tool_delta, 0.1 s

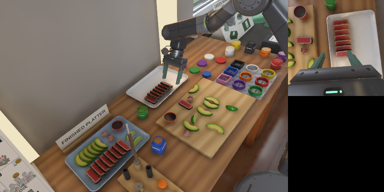R 59 624 802, -25 92 -29, -73 1 68, 73. Base. Camera 693, -8 67 74, 99 12 0

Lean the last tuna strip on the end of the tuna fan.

R525454507499482504504 B500500500
